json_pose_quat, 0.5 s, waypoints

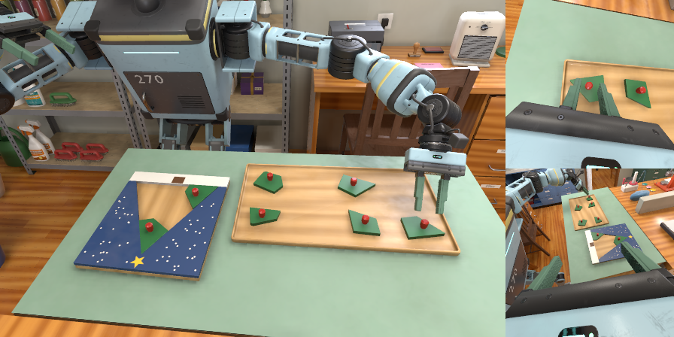R 412 -129 343, 15 85 -51, 99 -10 13, 110. L 561 729 63, 68 -9 -73, -14 -99 0, 32. Base. Camera 1134 441 593, -78 -13 -61, -13 99 -4
{"right": {"position": [0.412, -0.129, 0.343], "rotation": [0.287, -0.622, -0.606, -0.404], "gripper": 0.110}, "left": {"position": [0.561, 0.729, 0.063], "rotation": [0.025, 0.927, -0.065, 0.368], "gripper": 0.032}, "base": [0.000, 0.000, 0.000]}

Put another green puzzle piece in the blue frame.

{"left": {"position": [0.572, 0.727, 0.034], "rotation": [0.026, 0.927, -0.067, 0.367]}}
